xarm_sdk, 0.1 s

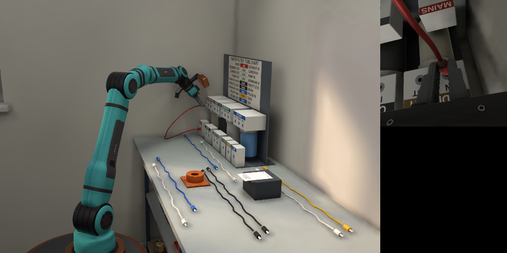R 756 558 200, 62 -5 -79, 7 100 0, 13. Camera -33 -1621 623, 30 92 -24, 95 -31 0
arm.set_servo_cartesian([756.1, 558.4, 200.2, -179.8, 38.2, 176.2])
arm.set_gripper_position(103)

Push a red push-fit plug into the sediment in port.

arm.set_servo_cartesian([762.9, 557.3, 200.3, -180.0, 37.8, 176.4])
arm.set_gripper_position(1)
